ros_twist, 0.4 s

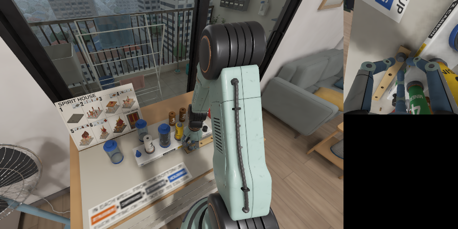R 316 -193 71, 1 0 -100, 98 -20 1, 29, tips 0 -22 147, 20 11 146, -19 12 147. Base. Camera 35 161 749, 56 -43 -71, -61 -79 0

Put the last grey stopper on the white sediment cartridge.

twist: {linear: {x: 0.003, y: 0.001, z: -0.049}, angular: {x: 0.00, y: 0.00, z: 0.00}}
gripper: {position: 0.020}
thumb: {thumb_x: 0.000, thumb_y: -0.003, thumb_z: 0.003}
index: {index_x: 0.002, index_y: 0.002, index_z: 0.002}
middle: {middle_x: -0.003, middle_y: 0.002, middle_z: 0.002}
cmd_vel: {linear: {x: 0.000, y: 0.000}, angular: {z: 0.000}}
